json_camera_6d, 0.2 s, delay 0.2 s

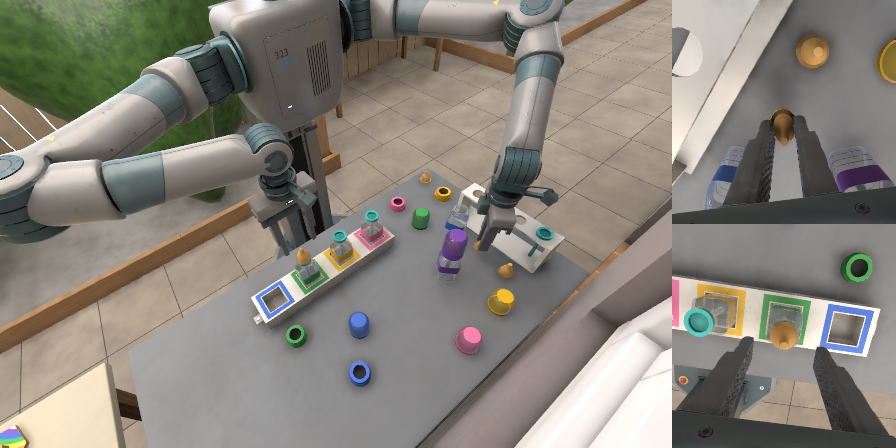R -88 40 702, 10 63 77, -81 50 -31, 63. L 397 49 812, 10 64 76, -24 76 -61, 21. Base. Camera 760, -10 -64 -76
{"right": {"position": [-0.088, 0.040, 0.702], "rotation": [0.581, 0.589, -0.562, -0.808, 0.501, -0.310], "gripper": 0.063}, "left": {"position": [0.397, 0.049, 0.812], "rotation": [0.966, 0.116, -0.231, -0.236, 0.758, -0.608], "gripper": 0.021}, "base": [0.000, 0.000, 0.000]}

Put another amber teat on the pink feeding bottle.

{"right": {"position": [-0.088, 0.039, 0.701], "rotation": [0.581, 0.589, -0.562, -0.808, 0.500, -0.312], "gripper": 0.063}, "left": {"position": [0.326, -0.018, 0.752], "rotation": [0.952, 0.164, -0.259, -0.290, 0.755, -0.589], "gripper": 0.019}, "base": [0.000, 0.000, 0.000]}
